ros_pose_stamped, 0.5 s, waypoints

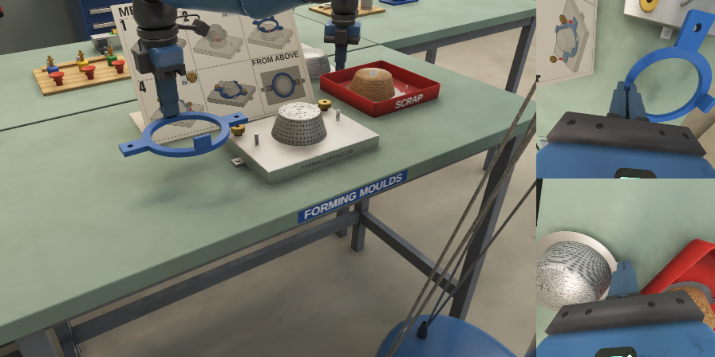R 558 -450 22, 0 0 -100, -97 -25 0, 1. L 654 161 121, 0 0 -100, -88 48 0, 7. Base. Camera 87 752 478, 43 -72 -55, -86 -50 -2
right_pose: {position: {x: 0.5575, y: -0.4504, z: 0.0216}, orientation: {x: -0.792, y: 0.610, z: 0.001, w: 0.002}}
right_gripper: {position: 0.0007}
left_pose: {position: {x: 0.6541, y: 0.1612, z: 0.1208}, orientation: {x: 0.509, y: -0.861, z: -0.001, w: 0.001}}
left_gripper: {position: 0.0073}
base: {forward: 0.0000, left: 0.0000, turn_left: 0.000}

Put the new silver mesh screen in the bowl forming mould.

right_pose: {position: {x: 0.5185, y: -0.4241, z: 0.1036}, orientation: {x: -0.792, y: 0.610, z: 0.000, w: 0.001}}
right_gripper: {position: 0.0000}
left_pose: {position: {x: 0.6534, y: 0.1613, z: 0.1219}, orientation: {x: 0.509, y: -0.861, z: -0.003, w: 0.002}}
left_gripper: {position: 0.0000}
base: {forward: -0.0001, left: 0.0000, turn_left: 0.000}
